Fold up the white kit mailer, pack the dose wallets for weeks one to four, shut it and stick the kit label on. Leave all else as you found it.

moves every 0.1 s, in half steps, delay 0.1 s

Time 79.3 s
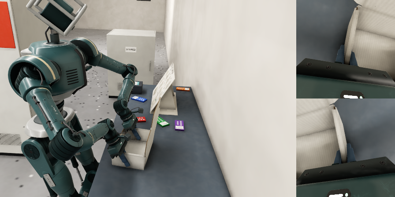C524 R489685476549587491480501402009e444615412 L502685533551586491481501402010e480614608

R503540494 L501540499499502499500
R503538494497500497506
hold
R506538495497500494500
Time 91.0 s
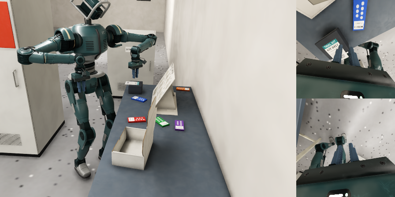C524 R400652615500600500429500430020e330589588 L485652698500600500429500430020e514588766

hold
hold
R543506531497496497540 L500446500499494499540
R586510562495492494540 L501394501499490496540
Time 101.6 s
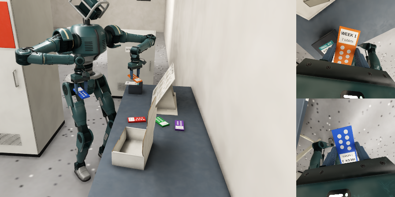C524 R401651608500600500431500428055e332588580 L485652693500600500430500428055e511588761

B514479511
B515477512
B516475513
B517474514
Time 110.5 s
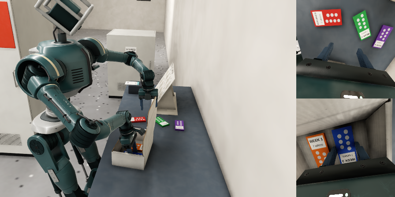C524 R494686494525597495480500402055e454614429 L513659572507600506599493490072e478599637

R499494499 L573512552493434504500
R490454501 L572514553494434505500
R477408505 L565514549494438505500
R469388502 L542508530496462501500
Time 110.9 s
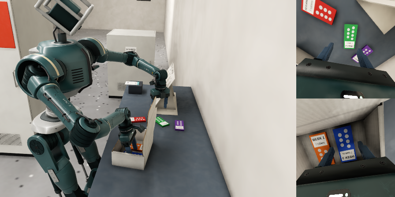C524 R492679494526597495480501402072e454612428 L530662584500600502589499545072e478599637

R462394492501500504500
R450420462501502510500
R437450430501502516500
R431468411504504519500 L500500500500500500500
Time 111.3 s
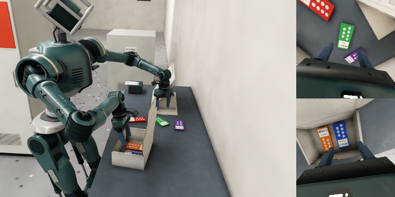C524 R483660489522598496480500402072e453603420 L534663587500600500584500555072e478599636

R428476406504504519500
R428478406504504519500
R428478406504504519500
R428478406502504517500
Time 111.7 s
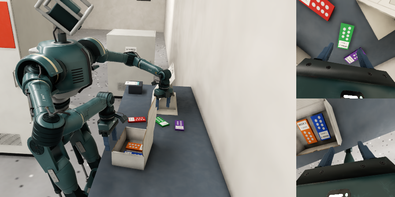C524 R469655471511599498478500403072e434596404 L534663587500600500584500555072e478599636

R433480412504502516500
R459488445502502511500
R485496481
hold
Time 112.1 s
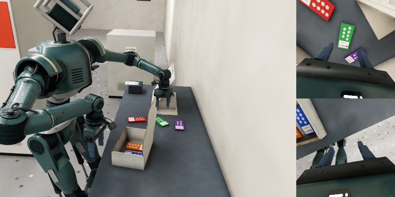C524 R456651455500600500475501403072e412589395 L534663587500600500584500555072e478599636

hold
L494542500
L493586501
L493606501e500532486
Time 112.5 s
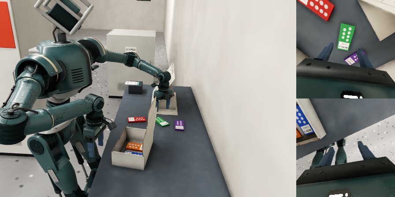C524 R456651455500600500475500403072e412589395 L533669587500600500584500555072e478600636

L497598500e505528482
L497572500
L500544500
L500518500
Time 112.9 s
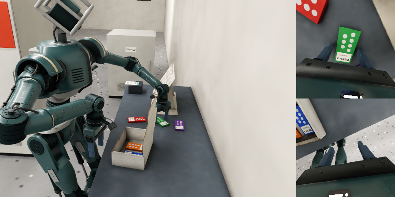C524 R456651455500600500475500403072e412589395 L533686587500600500584500555072e479607633

L500506500
hold
L500500500500500500472
hold
hold
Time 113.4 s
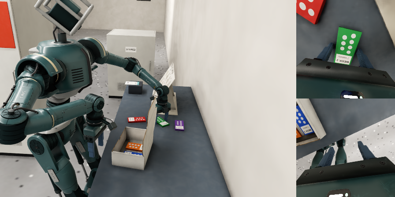C524 R456651455500600500475500403072e412589395 L533689587500600500584500555072e479608632

hold
hold
hold
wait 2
L497448500
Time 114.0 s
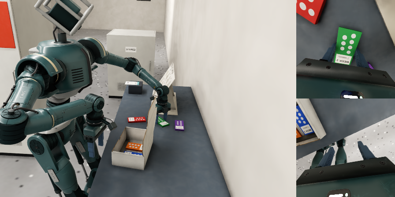C524 R456651455500600500475500403072e412589395 L533689587500600500584500555055e479608632

L492398500500502500500
R499500499 L484384501500522500500
L477400496500544500500
L460424483501558501500
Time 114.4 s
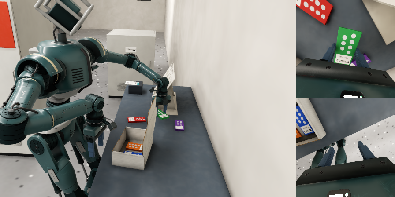C524 R456651455500600500475500403072e412589395 L532675587501600500585499553055e477601637

L442444467500564503500
L429464457499566501500
L422480452500566500500
L420488449500566500500
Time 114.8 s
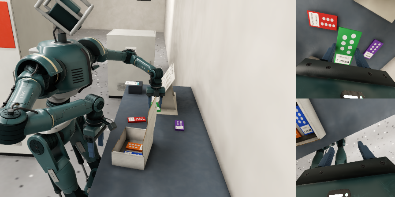C524 R456651454500600500475500403072e412589395 L520659581500600500600500506055e475596640

L422488447499566501500
L428488441500566503500
L439492432501564501500
L456498421500564500500
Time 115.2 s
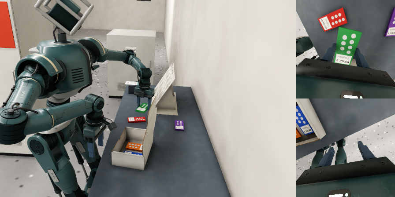C524 R456651455500600500475500403072e412589395 L503657569500600500590500457055e476597639

L473502413499566501500e554520435
L483504409499566501500
L485504408499564499500
L483506406499564499500
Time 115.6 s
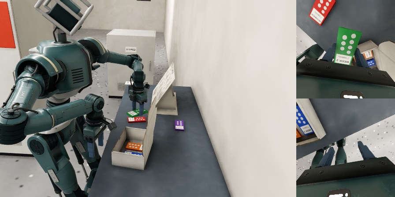C524 R456651455500600500475500403072e412589395 L496657551500600500560501420055e487602625

L485506408500566500500
L485506408499566501500
L483504406497564500500
L483504403497556500500
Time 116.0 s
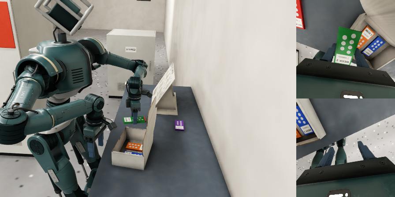C524 R456651455500600500475500403072e412589395 L493658533500600501520501402055e496605605

L483506398500546500500
L484508389500528500500
L487512389
L509538410
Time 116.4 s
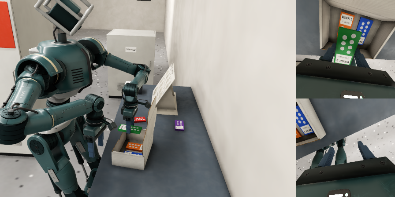C524 R456651455500600500475500403072e412589395 L489660509500600501481501402055e499606582

L533570439
L535600470
L523608489
L510582499
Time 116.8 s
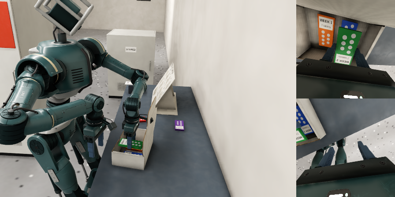C524 R456651455500600500475500403072e412589395 L493673494499600501480501402055e496611568

L504548502499498499517
L500520503
hold
hold
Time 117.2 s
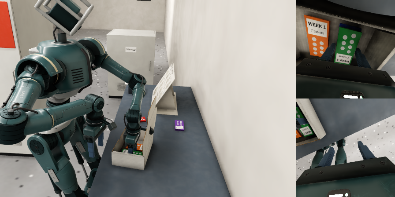C524 R456651455500600500475500403072e412589395 L494685494500600500480500402061e493616567

hold
hold
L500492500
L500450500
L500404506
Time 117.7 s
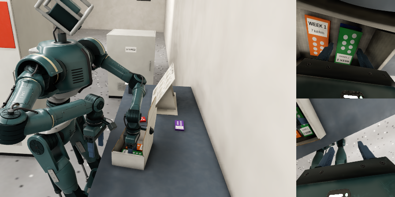C524 R456651455500600500475500403072e412589395 L494685494500600500481500402072e494616567

L495390527e524460535
L494404555
L494434588500490500500
L497462610501476501500
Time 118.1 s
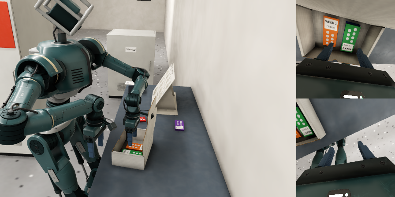C524 R456651454500600500475500403072e412589395 L493664500500600500481500402072e499608574

L496480622501464501500
L495486623501456501500
L499488624501454501500
L509492623501452501500
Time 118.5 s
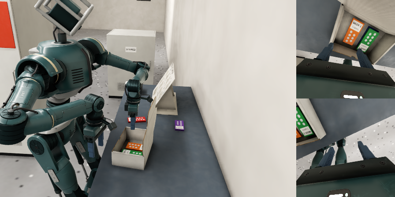C524 R456651455500600500475500403072e412589395 L492657524501600499504499400072e498605599

L523496621501452501500
L534502619501452501500
L543504616501454501500
L547504612501454501500
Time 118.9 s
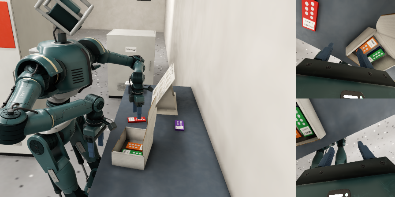C524 R456651455500600500475500403072e412589395 L497656550500600499539499408072e488601625

L558506605503454500500
L572508594503454500500
L591510565500454500500
L609512535500454500500
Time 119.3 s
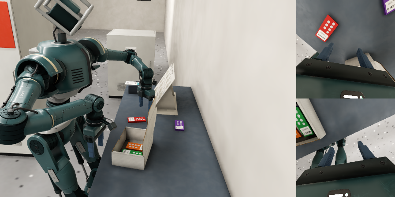C524 R456651455500600500475500403072e412589395 L507657570500600500565500424072e476595639

L620512511501454499500
L623512502501454499500
L623514500501454499500
L622514498501454499500
